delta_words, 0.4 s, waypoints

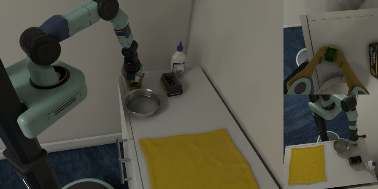R -33 660 834, 5 96 28, 98 0 -18, 29. Camera 679, 0 65 76, 100 0 0

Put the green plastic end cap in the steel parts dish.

R up 30 near 10 close 8
